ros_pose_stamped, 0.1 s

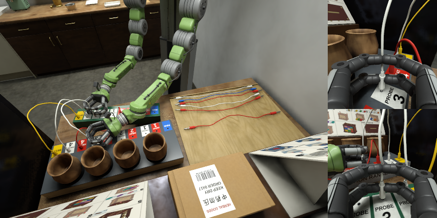R 723 5 967, 91 42 -2, 42 -91 1, 0, tips 19 -5 130, 18 6 130, -18 9 128, -18 -11 128. L 835 129 969, 95 -30 -7, -30 -95 -1, 0, tips 19 5 130, 18 -6 130, -18 -10 128, -18 10 128. Base. Camera 920 604 1544, -53 -40 -75, -56 82 -4
right_pose: {position: {x: 0.7230, y: 0.0049, z: 0.9673}, orientation: {x: -0.696, y: -0.158, z: -0.684, w: 0.149}}
right_gripper: {position: 0.0000}
right_thumb: {thumb_x: 0.0187, thumb_y: -0.0052, thumb_z: 0.1299}
right_index: {index_x: 0.0184, index_y: 0.0060, index_z: 0.1301}
right_middle: {middle_x: -0.0184, middle_y: 0.0087, middle_z: 0.1281}
right_ring: {ring_x: -0.0184, ring_y: -0.0109, ring_z: 0.1284}
left_pose: {position: {x: 0.8350, y: 0.1290, z: 0.9691}, orientation: {x: 0.724, y: -0.113, z: 0.673, w: 0.100}}
left_gripper: {position: 0.0000}
left_thumb: {thumb_x: 0.0191, thumb_y: 0.0046, thumb_z: 0.1297}
left_index: {index_x: 0.0184, index_y: -0.0059, index_z: 0.1299}
left_middle: {middle_x: -0.0184, middle_y: -0.0097, middle_z: 0.1279}
left_ring: {ring_x: -0.0184, ring_y: 0.0099, ring_z: 0.1279}
base: {forward: 0.0000, left: 0.0000, turn_left: 0.000}

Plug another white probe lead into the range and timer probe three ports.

right_pose: {position: {x: 0.7235, y: 0.0049, z: 0.9653}, orientation: {x: -0.697, y: -0.159, z: -0.683, w: 0.149}}
right_thumb: {thumb_x: 0.0185, thumb_y: 0.0178, thumb_z: 0.1085}
right_index: {index_x: 0.0184, index_y: -0.0276, index_z: 0.0960}
right_middle: {middle_x: -0.0184, middle_y: -0.0243, middle_z: 0.0991}
right_ring: {ring_x: -0.0184, ring_y: 0.0226, ring_z: 0.0990}
left_pose: {position: {x: 0.8347, y: 0.1291, z: 0.9643}, orientation: {x: 0.726, y: -0.113, z: 0.671, w: 0.100}}
left_thumb: {thumb_x: 0.0182, thumb_y: -0.0176, thumb_z: 0.1098}
left_index: {index_x: 0.0184, index_y: 0.0275, index_z: 0.0962}
left_middle: {middle_x: -0.0184, middle_y: 0.0227, middle_z: 0.0998}
left_ring: {ring_x: -0.0184, ring_y: -0.0222, ring_z: 0.1009}
base: {forward: 0.0000, left: -0.0001, turn_left: 0.000}
